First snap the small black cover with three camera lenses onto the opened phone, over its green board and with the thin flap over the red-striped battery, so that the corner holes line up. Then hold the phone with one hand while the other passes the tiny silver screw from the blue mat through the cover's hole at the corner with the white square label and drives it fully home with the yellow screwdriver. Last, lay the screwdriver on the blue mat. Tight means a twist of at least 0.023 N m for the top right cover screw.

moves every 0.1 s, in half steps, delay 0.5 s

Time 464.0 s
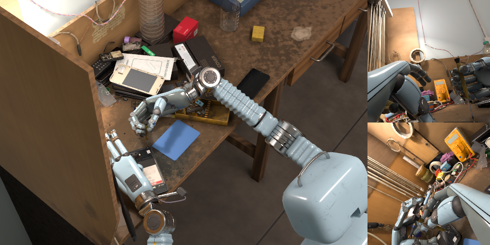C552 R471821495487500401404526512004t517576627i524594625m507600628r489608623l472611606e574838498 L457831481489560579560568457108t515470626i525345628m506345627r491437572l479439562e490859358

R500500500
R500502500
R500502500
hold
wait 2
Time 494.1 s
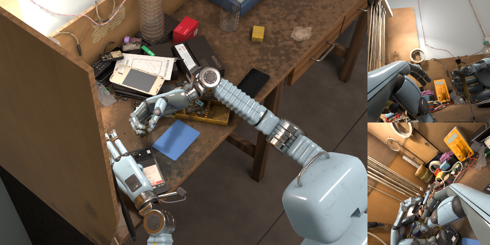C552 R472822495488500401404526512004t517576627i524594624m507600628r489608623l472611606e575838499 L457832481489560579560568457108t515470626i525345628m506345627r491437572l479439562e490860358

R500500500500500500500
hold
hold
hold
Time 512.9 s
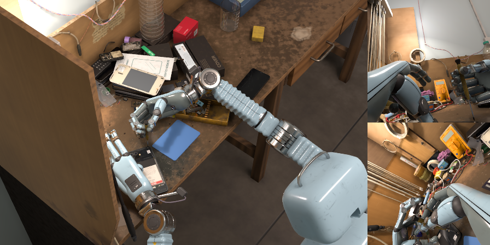C552 R471822495486495401405529511004t517576627i524594624m507600628r489608623l472611606e575839498 L457832481489560579560568457108t515470626i525345628m506345627r491437572l479439562e490860358

R504506501501522499500
R507506502500536497500
R508506500499546499500
R511506497500548500500
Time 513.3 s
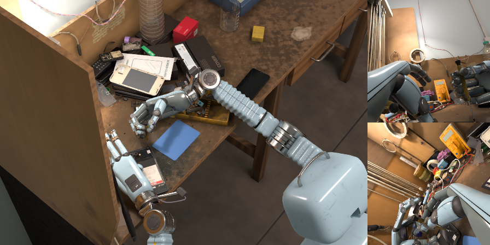C552 R471823495486495401405529512004t518576627i524594624m507600628r489608623l472611606e575839498 L457831481489560579560568457108t515470626i525345628m506345627r491437572l479439562e490860358

R511508495500548500500
R509508492500548500500
R509508489500548500500
R507508490499548501500
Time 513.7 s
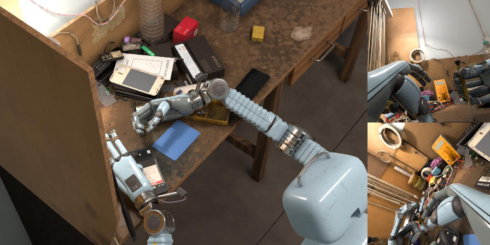C552 R471823495466495406410529531005t518576627i524594624m507600628r489608623l472611606e583846500 L457832481489560580560568457108t515470626i525345628m506345627r491437572l479439562e490860358

R506506494497550500500
R504506493499552499500
R504506493500552500500
R503506492499550501500
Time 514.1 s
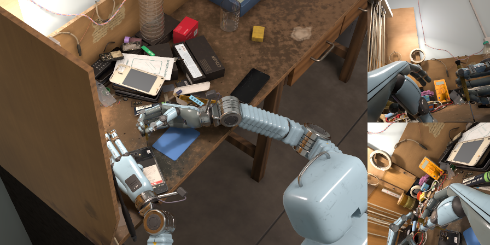C552 R472823495434496425427528562005t518576627i524594624m507600628r489608623l472611606e596850504 L457831481489560580560568457108t515470626i525345628m506345627r491437572l479439562e490860359

R502506490497550500500e436516448
R502506490497550500500e434502450
R500506492500548500500e436496448
R500506492500540500500
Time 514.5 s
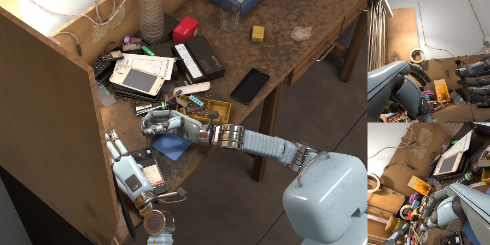C552 R472823495411495454455528585005t518576627i524594624m507600628r489608623l472611606e589860496 L457832481489560580560568458108t515470626i525345628m506345627r491437572l479439562e490860359

R499504493499530499500e457500456
R499502496497516500500
R499500499e488506479
R501496501500502500500e495506486
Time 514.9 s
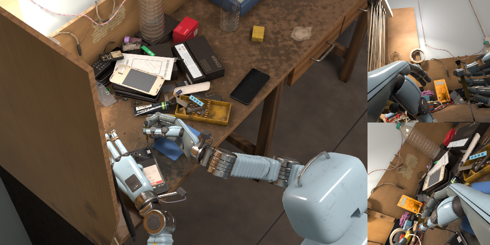C552 R473823495401494490489528595005t518576627i524594624m507600628r489608623l472611606e575864485 L457831481489560580560568458108t515470626i525345628m506345627r491437572l479439562e490860359

R501496501500498500500e500500497
R500496503500486500500
R500498506500474500500
R498498510500460500500
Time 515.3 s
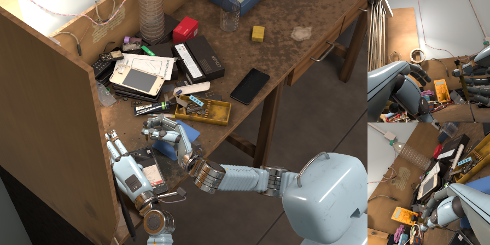C552 R472822494400494508506529596005t518576627i524594624m507600628r489608623l472611606e566863476 L457832481489560580560568458108t515470626i525345628m506345627r491437572l479439562e490860359

R498500510500448500500e566506556
R500500511500444500500e573498563
R500498511500444500500e570486563
R498498510500444500500e566474562
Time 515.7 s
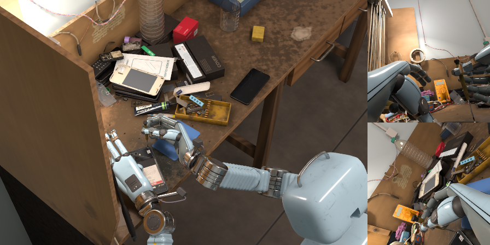C552 R472822494400494501499529596004t517576627i524594624m507600628r489608623l472611606e567864476 L457831481489560580560568457108t515470626i525345628m506345627r491437572l479439562e490860359

R497498508500444500500e560460559
R496500510500444500500
R496498510500444500500
R496498513500446500500e508448531
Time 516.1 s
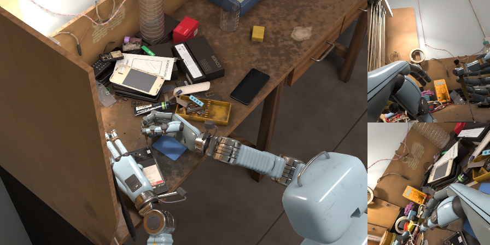C552 R472822495407495464464529589004t517576627i524594624m507600628r489608623l472611606e580865486 L457832481489560580560568457108t515470626i525345628m506345627r491437572l479439562e490860358

R493498513500446500500e474462508
R490496510501446501500e444466493
R490496504501446501500
R493498501501454501500
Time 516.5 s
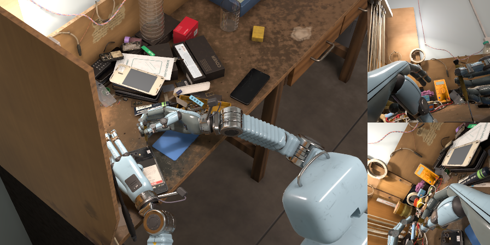C552 R471822494431495428430529565004t517576627i524594624m507600628r489608623l472611606e592858499 L457831481489560579560568457108t515470626i525345628m506345627r491437572l479439562e490860358

R496496499501466501500
R497500500500482500500
hold
R500502500
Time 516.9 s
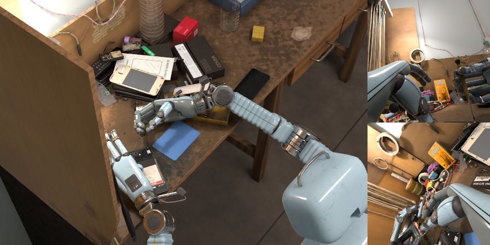C552 R471822496466494406410529531004t517576627i524594624m507600628r489608623l472611606e587848502 L457831481489560579560568457108t515470626i525345628m506345627r491437572l479439562e490860358

hold
hold
hold
R500502500
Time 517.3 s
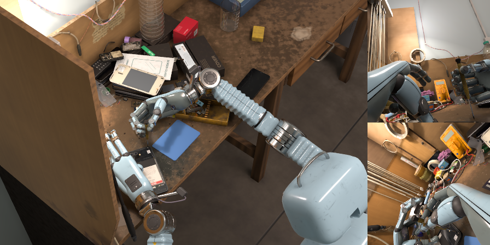C552 R471822495487494401405529510004t517576627i524594624m507600628r489608623l472611606e574839498 L457832481489560580560568458108t515470626i525345628m506345627r491437572l479439562e490860359

R500506500499500499500
R500506500
R500504500
R500504500
R500506500500502500500
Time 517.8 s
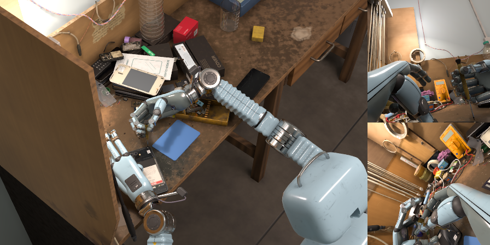C552 R471822495487494401405529511004t517576627i524594624m507600628r489608623l472611606e575839498 L457831481489560579560568457108t515470626i525345628m506345627r491437572l479439562e489860358

R501506501500512500500
R504506504500522500500
R507506502500536497500
R508506500500546497500
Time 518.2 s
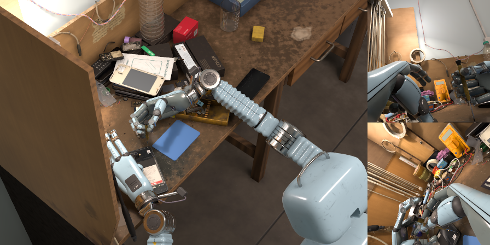C552 R471823495487493401405529511004t517576627i524594624m507600628r489608623l472611606e574839498 L457831481489560579560568457108t515470626i525345628m506345627r491437572l479439562e490860359

R511506497500548500500
R510508496500550500500
R510508493500548500500
R510508490500546500500
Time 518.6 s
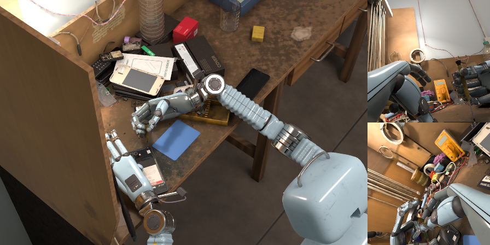C552 R471823496475493404407529522005t518576627i524594624m507600628r489608623l472611606e579844499 L457831481489560580560568457108t515470626i525345628m506345627r491437572l479439562e490860359

R509508489500548500500
R506506492499550501500
R504506493497552500500
R504506493497552500500
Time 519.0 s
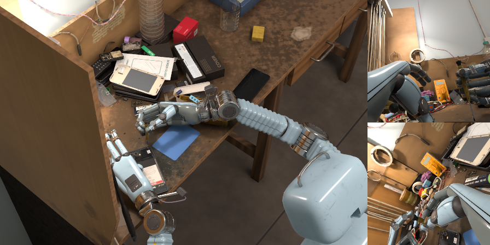C552 R472823496441494420422529555005t518576627i524594624m507600628r489608623l472611606e594850504 L457831481489560580560568457108t515470626i525345628m506345627r491437572l479439562e490860359

R503506492499550501500
R502506490500550500500
R502506487499550499500e433504445
R500506489497548500500e436494448
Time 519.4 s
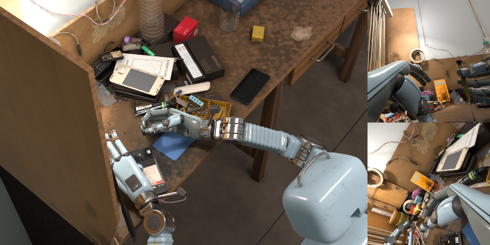C552 R472823495416494446447528580005t518576627i524594624m507600628r489608623l472611606e593858499 L457831481489560580560568458108t515470626i525345628m506345627r491437572l479439562e490860359

R500506492499540501500
R499506493500530500500e458500457
R499502496499516499500e474506464
R499500499499506499500
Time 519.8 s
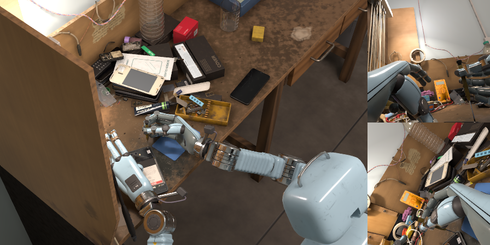C552 R473823495402493481480528594005t518576627i524594624m507600628r489608623l472611606e579865487 L457831481489560580560568458108t515470626i525345628m506345627r491437572l479439562e490860359

R501498501
R501496501500498500500
R500496503500486500500
R497498506500472500500
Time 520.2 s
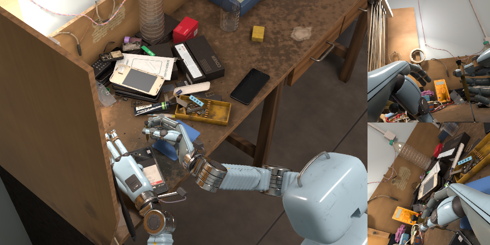C552 R473823494401493507505529596005t518576627i524594624m507600628r489608623l472611606e568864477 L457832481489560580560568458108t515470626i525345628m506345627r491437572l479439562e490860359

R498498510500460500500
R498498510500450500500
R498498510500444500500
R498498510500442500500e571486565
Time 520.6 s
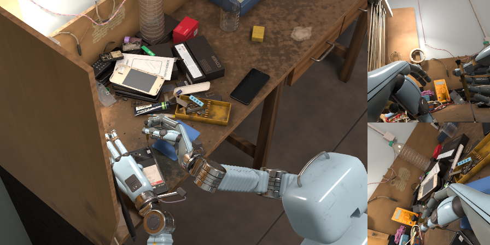C552 R473822494400493506504529596004t517576627i524594624m507600628r489608623l472611606e566864475 L457832481489560580560568457108t515470626i525345628m506345627r491437572l479439562e490860359

R498498510501444501500e570472566
R497500511501444501500
R496500510500444500500
R496498510500444500500
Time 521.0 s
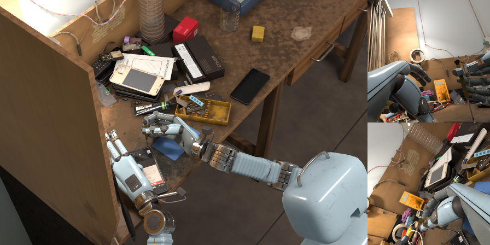C552 R472822495404494474473529592004t517576627i524594624m507600628r489608623l472611606e576866483 L457831481489560580560568457108t515470626i525345628m506345627r491437572l479439562e490860359

R496496513500446500500e509446533
R494496514500448500500e476462510
R493496510500448500500e446468494
R490496504500446500500
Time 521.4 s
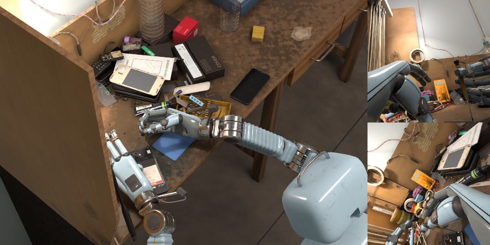C552 R471822495423493436437529572004t517576627i524594624m507600628r489608623l472611606e590861496 L457831481489560580560568457108t515470626i525345628m506345627r491437572l479439562e490860358

R493496501501454501500
R494496500501466501500
R497500500501480501500
R499502499
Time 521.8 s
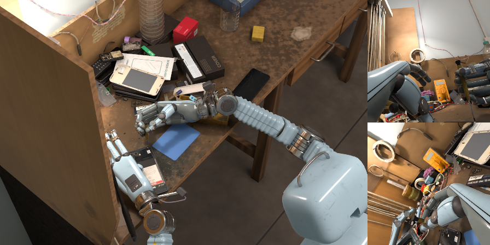C552 R471822496455493411414530541004t517576627i524594624m507600628r489608623l472611606e591850502 L457831481489560579560568457108t515470626i525345628m506345627r491437572l479439562e489860358

hold
hold
hold
R500504500
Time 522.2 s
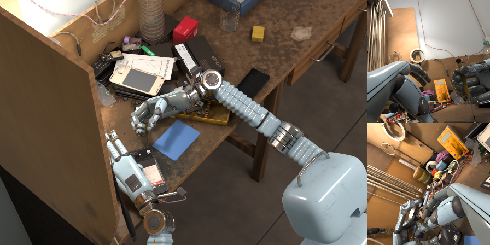C552 R471821496486493401405529512004t517576627i524594624m507600628r489608623l472611606e576840499 L457831481489560579560568458108t515470626i525345628m506345627r491437572l479439562e490860359

R500506500499502499500
R500504500
R500504500
hold
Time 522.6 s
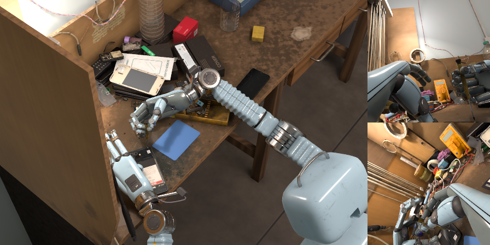C552 R471822495487493401405529511004t517576627i524594624m507600628r489608623l472611606e574839498 L457832481489560579560568457108t515470626i525345628m506345627r491437572l479439562e490860359

R500506500
R501506501500510500500
R504506501500522500500
R507506502501536499500
R508506500500546497500
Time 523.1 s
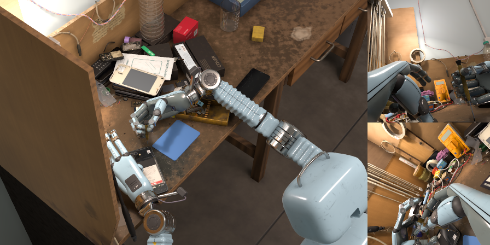C552 R471823496486493401405529511004t518576627i524594624m507600628r489608623l472611606e575840498 L457831481489560579560568457108t515470626i525345628m506345627r491437572l479439562e490860359

R511508497499548499500
R511508495500550500500
R510508493500548500500
R509508489500546500500
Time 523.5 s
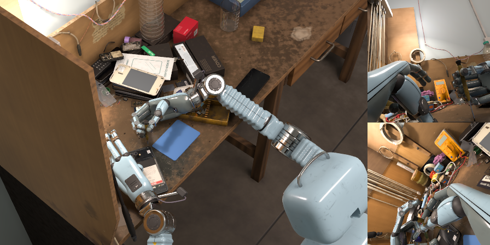C552 R471823496475493404407529522005t518576627i524594624m507600628r489608623l472611606e579844499 L457831481489560580560568457108t515470626i525345628m506345627r491437572l479439562e490860359

R507508490500548500500
R506508492499550501500
R504506493497550500500
R504506493497552500500
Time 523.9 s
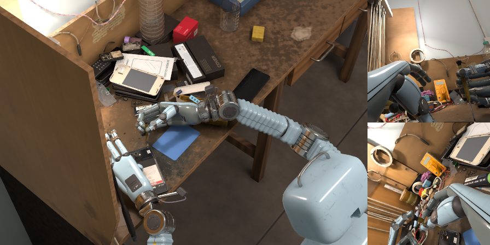C552 R472823496441493420422529555005t518576627i524594624m507600628r489608623l472611606e594850504 L457831481489560580560568457108t515470626i525345628m506345627r491437572l479439562e490860359

R503506492500552500500
R502506490500550500500e436516445
R500506489497550500500e434504447
R500506489497548500500e434498447
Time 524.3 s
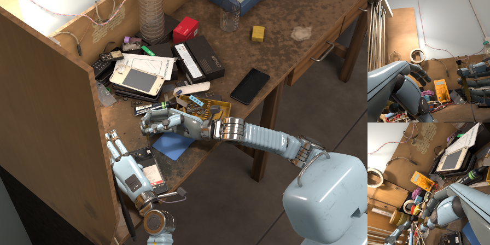C552 R472823495416493446446529579005t518576627i524594624m507600628r489608623l472611606e593858499 L457831481489560580560568458108t515470626i525345628m506345627r491437572l479439562e490860359

R502506490500540500500
R500506492500530500500e460500456
R499504496499516499500e475506463
R499500499499506499500
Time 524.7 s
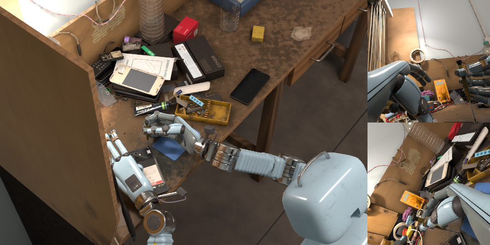C552 R473823495402492481480528594005t518576627i524594624m507600628r489608623l472611606e580865487 L457831481489560580560568458108t515470626i525345628m506345627r491437572l479439562e490860359

R500498503
R499496501500498500500
R499496501500486500500
R497496506500472500500
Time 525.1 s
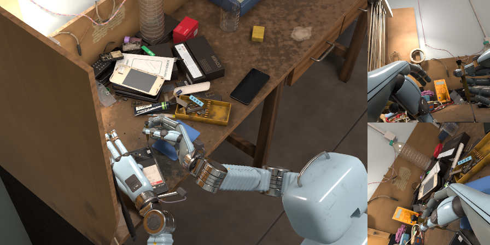C552 R473823494401492507504529596005t518576627i524594624m507600628r489608623l472611606e568864477 L457831481489560580560568458108t515470626i525345628m506345627r491437572l479439562e490860359

R498498510500460500500
R500500511500450500500
R500500511500444500500
R498498510500442500500e571486565
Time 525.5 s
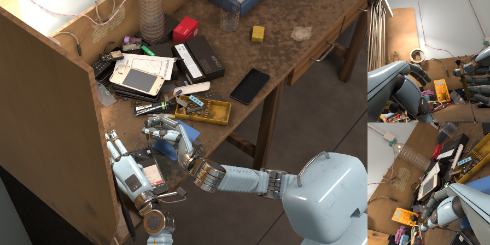C552 R472822494400492506504529596004t517576627i524594624m507600628r489608623l472611606e566864475 L457832481489560580560568457108t515470626i525345628m506345627r491437572l479439562e490860359

R497498508500444500500e568470567
R498500510500444500500
R497500508500444500500
R496498510500446500500
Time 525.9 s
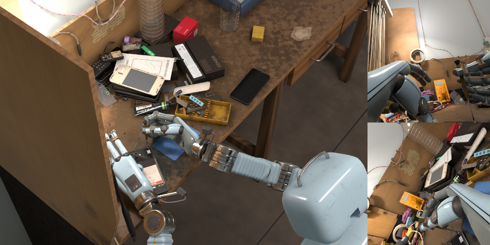C552 R472822495404493474473529592004t517576627i524594624m507600628r489608623l472611606e576867482 L457831481489560580560568457108t515470626i525345628m506345627r491437572l479439562e490860359

R494498514500448500500e501460521
R494496514500448500500e466474499
R491498506500446500500e442470489
R490498504501446501500e427454488
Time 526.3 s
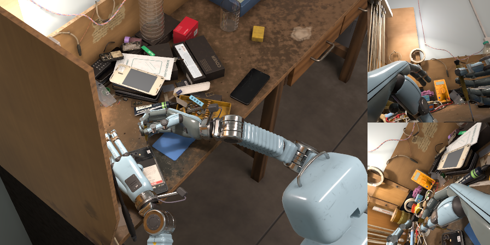C552 R472822495423493436437530572004t517576627i524594624m507600628r489608623l472611606e590861496 L457831481489560580560568457108t515470626i525345628m506345627r491437572l479439562e489860358

R493496501501454501500
R494498500501464501500
R497500500501480501500
hold
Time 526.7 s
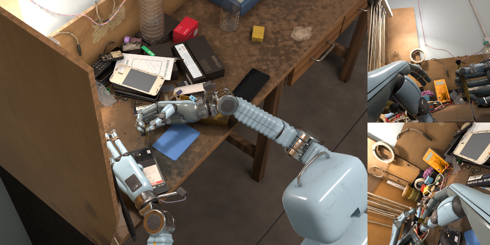C552 R471822496455492411414531541004t517576627i524594624m507600628r489608623l472611606e590852501 L457831481489560579560568457108t515470626i525345628m506345627r491437572l479439562e490860359

R500502500
hold
hold
hold
